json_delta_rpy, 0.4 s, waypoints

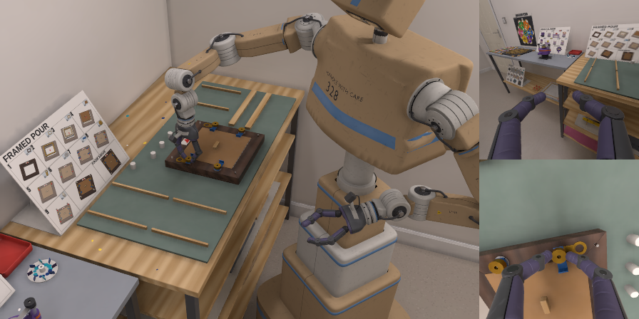R 420 -407 862, 0 -1 -100, 43 -90 1, 20, tips 0 -19 146, 0 18 146. L 332 180 969, 90 -33 -27, -35 -94 0, 42, tips 0 30 146, 0 -29 147. Base. Camera 969 905 1937, -40 -69 -61, -87 50 1

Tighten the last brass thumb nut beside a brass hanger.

{"right": {"position": {"x": 0.6, "y": -0.2, "z": 10.8}, "rotation": {"roll": 0.1, "pitch": 0.0, "yaw": 25.6}, "grip": 0.20, "thumb": {"thumb_x": 0.0, "thumb_y": -2.5, "thumb_z": 0.0}, "index": {"index_x": 0.0, "index_y": 2.7, "index_z": -0.1}}, "left": {"position": {"x": -0.4, "y": -0.5, "z": 0.2}, "rotation": {"roll": -0.3, "pitch": -0.3, "yaw": -0.6}, "thumb": {"thumb_x": 0.0, "thumb_y": 0.2, "thumb_z": -0.3}, "index": {"index_x": 0.0, "index_y": -0.6, "index_z": -0.2}}, "base": {"forward": 0.5, "left": 0.5, "turn_left": 0.0}}
